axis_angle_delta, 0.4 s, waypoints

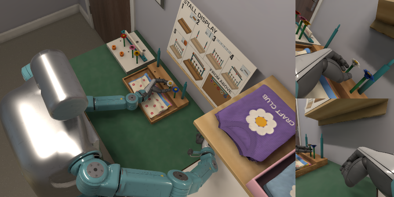R 610 -190 77, 8 74 -67, 90 24 37, 0, tips 21 44 80, 18 47 124, 6 44 75. L 625 100 83, 83 -52 -20, -53 -85 -2, 17, tips 15 -31 125, 21 -63 126, 4 -63 125. Base. Camera 64 -550 1399, 28 42 -86, 85 -53 2

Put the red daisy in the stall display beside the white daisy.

right position: 0.0 0.0 0.0; thumb: 0.0 0.0 0.0; index: 0.0 0.0 0.0; middle: 0.0 0.0 0.0
left position: -3.4 2.9 0.7; rotation: -0.18 -0.18 0.97 1.6; gripper: 1.7; thumb: 0.0 0.0 0.0; index: 0.0 0.0 0.0; middle: 0.0 0.0 0.0
base: 0.0 0.0 0.0
